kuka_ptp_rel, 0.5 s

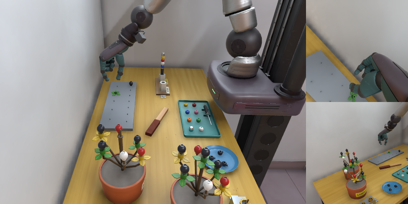R joints 36 24 36 118 1 7 -25, 517 10 126, 0 0 -100, 96 28 0, 13, tips 15 27 125, 15 67 126, 6 43 74, -10 40 66, -21 39 59. Torso joints 654. Camera 382 782 522, -2 -84 -54, -100 0 3

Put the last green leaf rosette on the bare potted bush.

PTP_REL {A1 7.25, A2 11.31, A3 0.32, A4 -1.98, A5 -4.62, A6 -4.62, A7 -6.93}
GRIP(12.5)
